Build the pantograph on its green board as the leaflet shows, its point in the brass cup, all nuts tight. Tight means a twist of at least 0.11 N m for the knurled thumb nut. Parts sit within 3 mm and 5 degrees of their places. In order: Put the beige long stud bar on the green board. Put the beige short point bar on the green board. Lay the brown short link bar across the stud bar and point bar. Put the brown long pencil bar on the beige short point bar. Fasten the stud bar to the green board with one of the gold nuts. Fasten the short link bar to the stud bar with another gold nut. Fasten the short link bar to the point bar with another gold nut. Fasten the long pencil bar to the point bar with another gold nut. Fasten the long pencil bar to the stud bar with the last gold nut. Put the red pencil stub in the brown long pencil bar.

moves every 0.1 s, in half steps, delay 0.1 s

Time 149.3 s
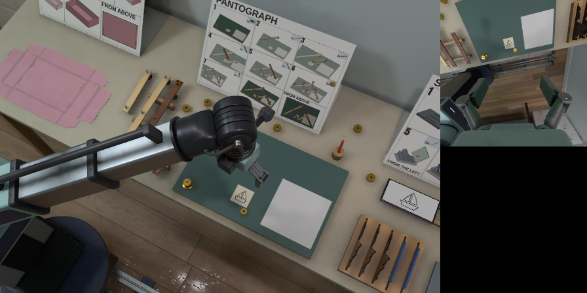C566 R500726335503600500579498439096e475678332

hold
B496500500
B486500500
B471500500
B458500500
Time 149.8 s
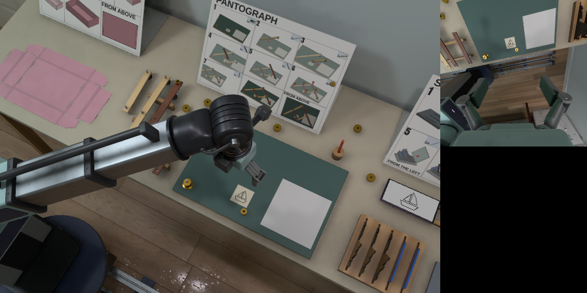C566 R495727338502600500579498439096e470678335

B448500500
B443500500
B441500500
B442500500
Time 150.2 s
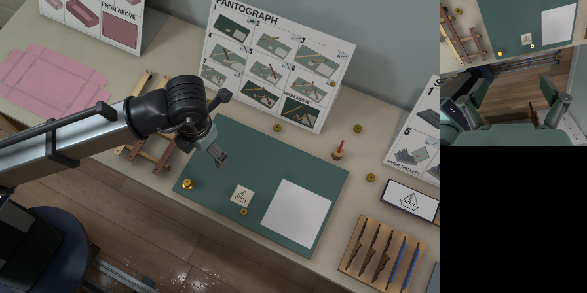C566 R473726349503600500579498439096e448678346

B447500499
B457500499
B468500500
B482500500
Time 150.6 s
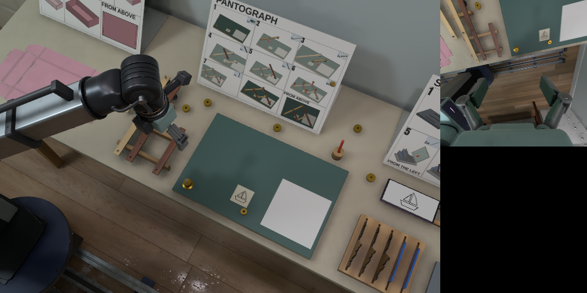C566 R455726359503600500579498439096e431678355

hold
hold
hold
hold
